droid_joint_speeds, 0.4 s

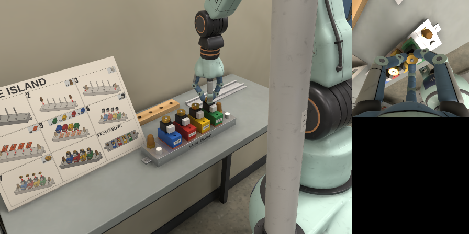R joints 9 10 126 3 36 149, 359 -55 113, 1 0 -100, -94 -34 -1, 18, tips 0 -15 146, 20 4 146, -11 11 145. Torso joints 280. Base. Camera -241 555 586, 66 -52 -54, -63 -77 -3

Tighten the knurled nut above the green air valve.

[0.00, 0.00, 0.01, 0.00, -0.01, 0.59, 0.98, 0.003, 0.002, 0.000, -0.006, 0.009, -0.001, -0.003, -0.009, -0.002, 0.000, 0.000, 0.000, 0.000]
